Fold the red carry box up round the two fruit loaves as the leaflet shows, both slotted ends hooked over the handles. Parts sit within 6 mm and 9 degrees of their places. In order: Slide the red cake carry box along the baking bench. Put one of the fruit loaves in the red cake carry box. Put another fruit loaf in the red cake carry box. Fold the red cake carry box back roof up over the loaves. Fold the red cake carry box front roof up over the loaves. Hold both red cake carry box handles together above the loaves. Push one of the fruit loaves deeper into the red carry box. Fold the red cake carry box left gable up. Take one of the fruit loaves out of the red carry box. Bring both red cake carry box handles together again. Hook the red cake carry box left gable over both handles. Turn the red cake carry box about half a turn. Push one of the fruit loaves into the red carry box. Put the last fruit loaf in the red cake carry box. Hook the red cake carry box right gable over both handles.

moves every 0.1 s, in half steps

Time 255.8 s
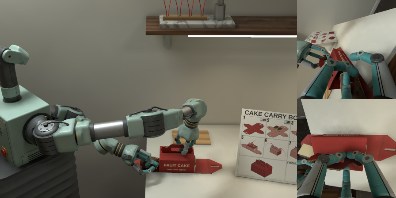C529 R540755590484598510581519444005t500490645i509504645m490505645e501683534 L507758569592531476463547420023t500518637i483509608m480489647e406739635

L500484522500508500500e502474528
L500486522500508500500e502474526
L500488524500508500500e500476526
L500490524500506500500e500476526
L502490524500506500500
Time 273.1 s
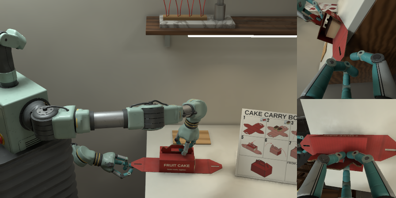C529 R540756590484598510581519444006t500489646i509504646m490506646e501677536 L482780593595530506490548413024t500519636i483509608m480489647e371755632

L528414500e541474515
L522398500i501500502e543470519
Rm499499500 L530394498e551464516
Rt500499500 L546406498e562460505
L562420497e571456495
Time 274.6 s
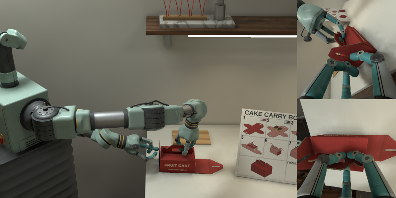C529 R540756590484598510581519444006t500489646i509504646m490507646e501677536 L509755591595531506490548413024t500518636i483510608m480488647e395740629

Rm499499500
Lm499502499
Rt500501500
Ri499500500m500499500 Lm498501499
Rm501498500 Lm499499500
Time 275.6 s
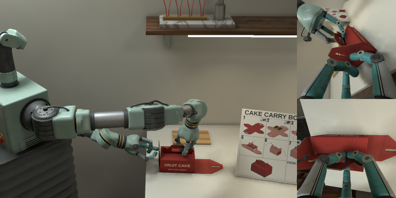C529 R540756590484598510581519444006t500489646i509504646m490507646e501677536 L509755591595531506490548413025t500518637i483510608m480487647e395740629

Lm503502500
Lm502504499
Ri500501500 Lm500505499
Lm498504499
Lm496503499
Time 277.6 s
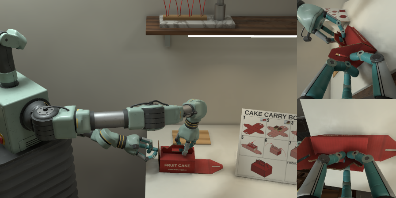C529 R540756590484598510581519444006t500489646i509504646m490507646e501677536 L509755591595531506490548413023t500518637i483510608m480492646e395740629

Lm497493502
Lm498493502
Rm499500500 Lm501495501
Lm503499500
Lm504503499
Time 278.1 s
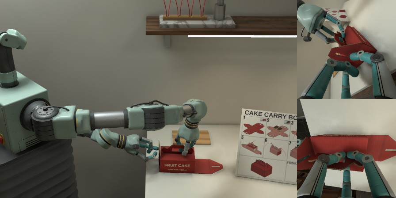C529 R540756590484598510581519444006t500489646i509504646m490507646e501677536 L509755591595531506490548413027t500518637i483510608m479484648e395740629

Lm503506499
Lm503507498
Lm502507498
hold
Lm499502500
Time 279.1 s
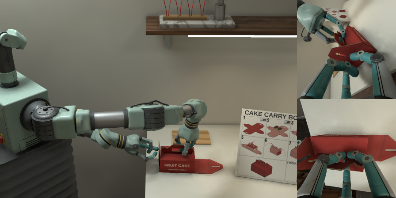C529 R540756590484598510581519444007t500489646i509504646m490507646e501677536 L509755591595531506490548413026t500518637i483510608m479486647e395740629

Lm499499500
Lm501504499
Lm503507498
Lm503508498
Lm503507498
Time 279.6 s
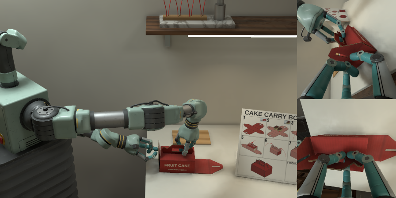C529 R540756590484598510581519444007t500489646i509504646m490507646e501677536 L509755591595531506490548413024t500518637i483510608m480490646e395740629

Lm503504499
Lm502500500
Lm501495501
Rt500503498i496498498m504497498 Lt500502503m499491502
Rt500509495i489494493m511492493 Lm496489503
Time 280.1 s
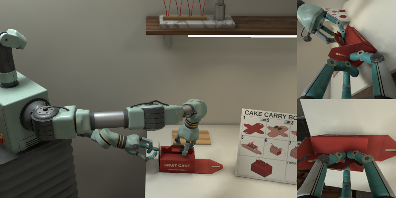C529 R540756590484598510581519444006t500489646i509504646m490507646e501677536 L509755591595531506490548413023t500518637i483510608m483489646e395740629

Rt500515492i481490487m518488488 Lm494490502
Rt500517490i478490484m522487484 Lt500501501m493494501
Rt500517490m523486484 L500498500m495502500
R494498500t500515491i480490485 L506500500m499510498
Ri480491485m521487485 L512496499m504517496
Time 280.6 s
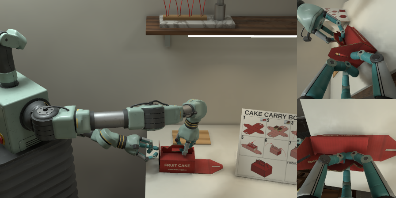C529 R540756590484598510581519444000t500492645i506501644m492506644e501677536 L509755591595531506490548413030t500520640i483510608m475484648e395740628

Ri481491486 L516488499m509518494
Rt500514492m520488486 L516480499m512514494e524476500
Ri482492487m519488486 L516472499t500499499m507501499
Rt500513492 L518468497t500498497m502488504
Ri482492488m518487487 L520472498t500500497m494479507
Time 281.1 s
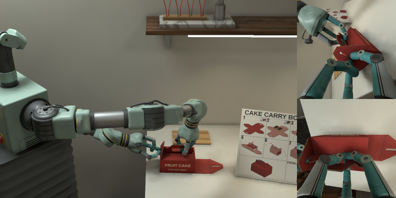C529 R540756590484598510581519444000t500492645i506501644m492507645e501677536 L512753591595531506490548413020t500520639i483510608m485501642e399736628

Rt500513493 L520476500t500500499m490477506
Rt500512493 L522480500t500501501m489476505
L520484502t500500502m489477503
L518488499t500500502m491485503
Ri484491488 L506490502t500500501m496501502
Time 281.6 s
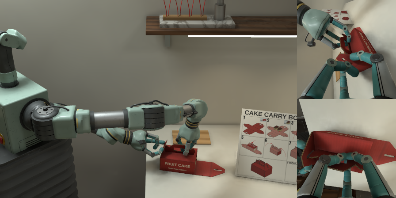C529 R541756590485598510581518444000t500494644i505503644m492508645e501677536 L516749591595531506490548413035t500517637i483510608m474470649e402734627

Rm518486487 L484488503t500501499m500509501
Ri485491489 L468486504t500502498
L460488501t500502498
L466490501t500501501m500503500
Lt500501503
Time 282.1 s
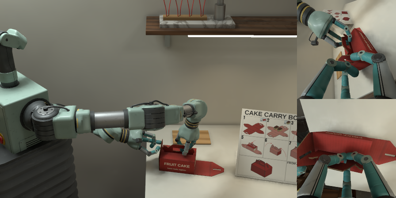C529 R540756590484598510581519444000t500493644i505503644m491507645e501677535 L512747591595531506490548413033t500519635i483510608m473478650e399736629

Lt500500503
Lt500500502
hold
Lt500498498
Lt500498497
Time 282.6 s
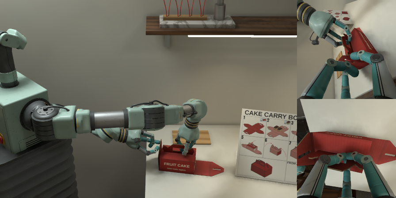C529 R540756590484598510581519444000t500493644i505503644m491507645e501677535 L511747591595531506490548413033t500519638i483510608m473479650e398736629

hold
Lt500501501
Lt500502503
hold
hold
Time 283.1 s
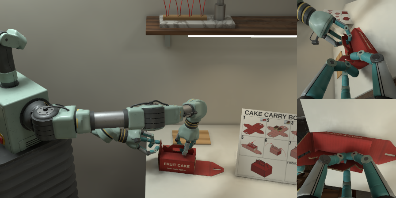C529 R540756590484598510581519444000t500493644i505503644m491507645e501677535 L511747591595531506490548413033t500519638i483510608m473479650e398736629

Lt500500499
hold
Lt500500499
Lt500501501
hold
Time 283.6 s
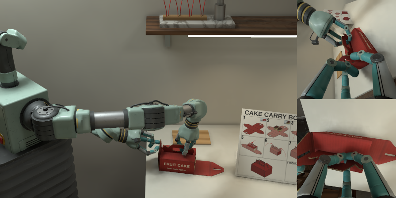C529 R540756590484598510581519444000t500493644i505503644m491507645e501677535 L511747591595531506490548413033t500519638i483510608m473479650e398736629

Rt500509495i487493491m516489489 L492496501t500501502e503492510
R494498500t500503499i495497497m509493495 L486496505502502502500t500500501e501492516
Rt500496502i503502502m500498500 L477496508506504502500
R494496500t500494502i506504503m498500501 L469494512508506503500
Rt500494502 L463494515510506503500
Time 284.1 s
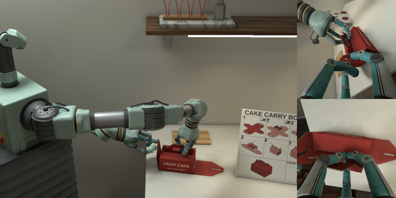C529 R540755590484598510581519444006t500489646i509504646m490507646e501677535 L507747593595532505487550415033t500520639i483510608m473479650e397736633

Rm498500501 L459492517512508503500
Rt500497501i503502501 L459494517512508503500
Ri503503501m498499501 L459494515512508503500e485490541
L463494513512506503500
Rm498498501 L469494512510506503500
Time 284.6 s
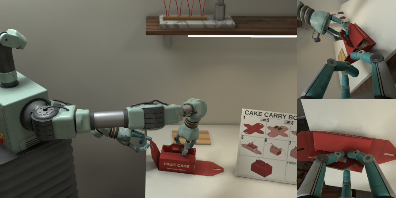C529 R540755590484598510581519444011t500485647i511506646m489507646e501677535 L500746596594533503482557420033t500520639i483510608m473479650e393736641

Rt500501500 L479494508
L488496505
Ri502503502
Rt500501500
Rt500502500
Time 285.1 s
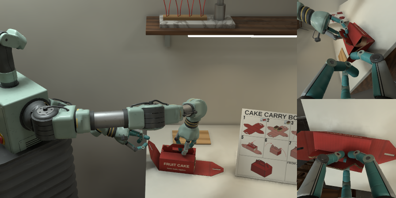C529 R540755590484598510581519444011t500486647i511506646m488507647e501677535 L498746597594534502480558421033t500520639i483510608m473479650e391735643

Rt500502499
Lm497499500
Ri503502501 Lm506507498
Lm507509497
Rm500499500 Lm508509497
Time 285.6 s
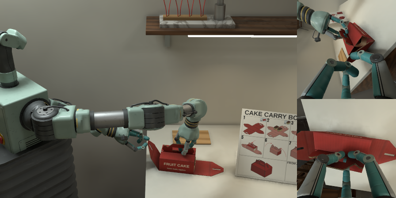C529 R540755590484598510581519444011t500487647i511507646m488507647e501677535 L498746597594534502480558421029t500520639i483510608m476484648e391735643

Ri503502502
hold
hold
Rt500502499 Lt500501501
Rm500499499
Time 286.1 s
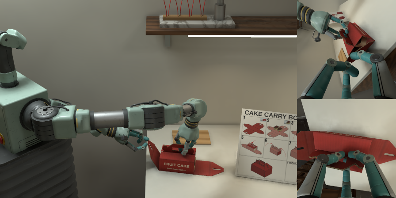C529 R540755590484598510581519444011t500487647i511507647m488507647e501677535 L498746597594534502480558421026t500520639i483510608m480488647e391735643

hold
hold
Rm501499500
hold
hold
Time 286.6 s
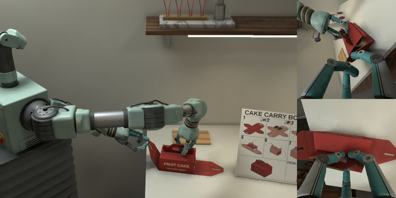C529 R540755590484598510581519444010t500487646i511507647m488507646e501677535 L498746597594534502480558421026t500520640i483510608m480488647e391735643

hold
hold
hold
hold
hold
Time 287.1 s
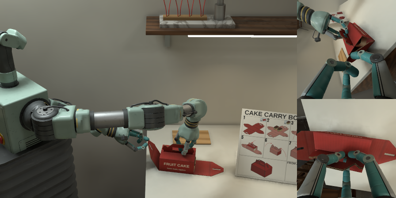C529 R540755590484598510581519444010t500487646i511507647m489506647e501677535 L498746597594534502480558421026t500520640i483510608m480488647e391735643

Rm501499500
Rt500501500
hold
Ri501501501
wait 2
R496502500i501500500
R496504500
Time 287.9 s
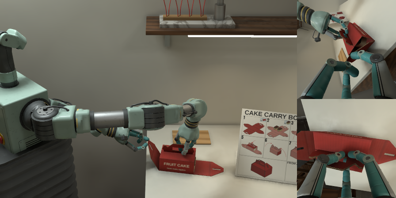C529 R540755590484598510581519444010t500487647i511507647m489506647e501677535 L498746597594534502480558421026t500520640i483510608m480488647e391735643

hold
R494504500t500502499
Ri501501501
hold
Rm500501501
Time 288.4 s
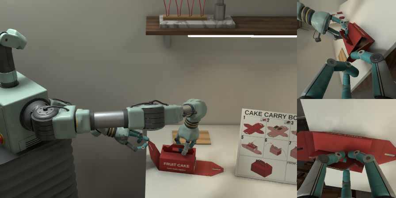C529 R540756590484598510581519444009t500487647i511507647m490506646e501677536 L498746597594534502480558421026t500520640i483510608m480488647e391735643

Rt500502500
hold
R496502498
Ri500499500m499500500
hold
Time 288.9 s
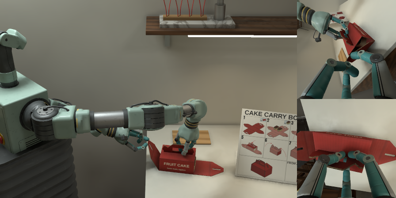C529 R540756590484598510581519444009t500488647i511507647m490506647e501677536 L498746597594534502480558421026t500520640i483510608m480488647e391735643

Rt500501499
hold
hold
hold
Rm500501501
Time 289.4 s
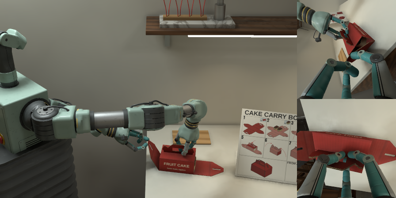C529 R540756590484598510581519444009t500487647i511506647m489506646e501677536 L498746597594534502480558421026t500520640i483510608m480488647e391735643

hold
hold
hold
Ri501500501
Rm499502501
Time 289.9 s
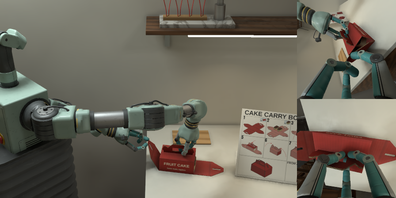C529 R540756590484598510581519444008t500487647i511506647m489506647e501677536 L498746597594534502480558421026t500520640i483510608m480488647e391735643

hold
hold
Rt500501499i501500500
hold
hold
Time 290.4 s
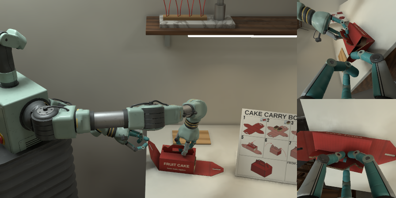C529 R540756590484598510581519444009t500487646i511506647m489506647e501677536 L498746597594534502480558421026t500520640i483510608m480488647e391735643

hold
Rm499502500
hold
hold
hold
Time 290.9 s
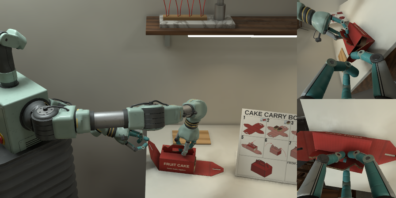C529 R540756590484598510581519444009t500487646i511506646m488507646e501677536 L498746597594534502480558421026t500520640i483510608m480488647e391735643

Rm501501501
Ri502500501
Rt500501500
Rm500501500
R496498500i502501500
